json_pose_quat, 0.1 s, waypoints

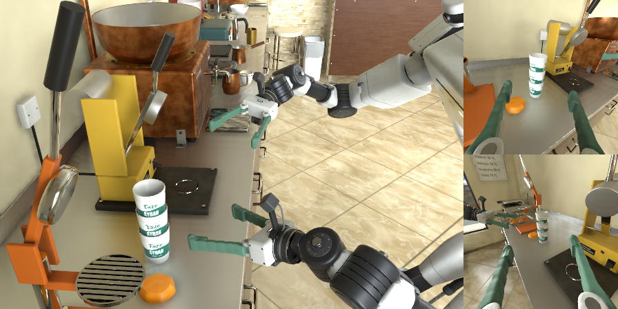R 689 -48 1091, 49 86 -18, 87 -48 9, 124. L 693 305 1058, 82 -52 -23, -54 -84 -7, 124. Camera 588 1013 1643, 9 -86 -50, -100 -9 -1
{"right": {"position": [0.689, -0.048, 1.091], "rotation": [0.296, -0.644, -0.417, -0.569], "gripper": 0.124}, "left": {"position": [0.693, 0.305, 1.058], "rotation": [0.152, 0.744, -0.242, 0.603], "gripper": 0.124}}

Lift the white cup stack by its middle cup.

{"right": {"position": [0.715, -0.007, 1.081], "rotation": [0.285, -0.670, -0.392, -0.563]}, "left": {"position": [0.769, 0.275, 1.023], "rotation": [0.165, 0.764, -0.216, 0.586]}}
